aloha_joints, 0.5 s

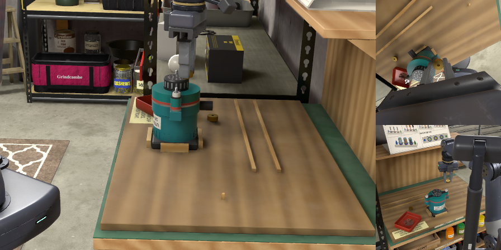R joints -37 22 63 0 95 -161, 418 267 205, 0 -1 -100, 30 -95 1, 24. Torso joints 405. Camera 1040 -716 525, -50 79 -35, 84 54 3
[-0.644, 0.383, 1.098, -0.008, 1.660, -2.807, 0.22, 0.405]

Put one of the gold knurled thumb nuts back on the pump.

[-0.694, 0.336, 1.221, -0.004, 1.589, -2.880, 0.17, 0.405]
